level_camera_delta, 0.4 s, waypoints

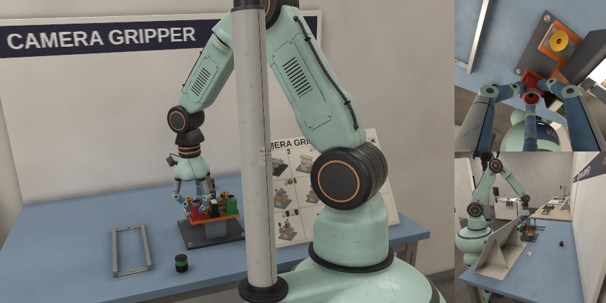R -107 458 970, 3 100 0, 96 -3 28, 25, tips 0 -17 145, 19 11 146, -19 12 146. Base. Camera 574, -1 30 95, 100 4 0

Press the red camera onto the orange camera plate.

R500508500500500500485t500524485i460481469m539481471 B500500500
